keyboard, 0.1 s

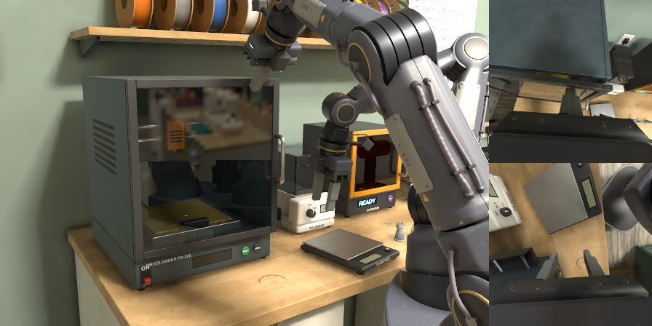R 190 307 1022, -11 99 12, 38 15 -91, 51. L 26 33 1004, -33 76 56, 84 -3 54, 0. Camera 480, 0 21 98, 100 0 0

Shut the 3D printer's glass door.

L> a1 w2
